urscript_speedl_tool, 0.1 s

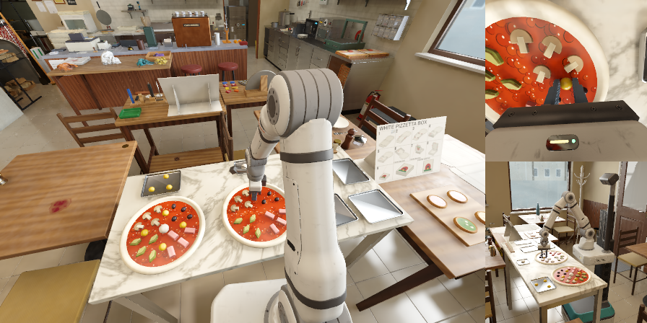R 50 652 499, 1 100 0, 3 0 100, 24. Base. Camera 1535, 0 67 74, 100 0 0

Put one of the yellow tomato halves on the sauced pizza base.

speedl(in_tool([0.000, 0.002, 0.004, 0.00, 0.00, 0.00]), a=5)
rq_move(183)
set_base([0.000, 0.000, 0.00])
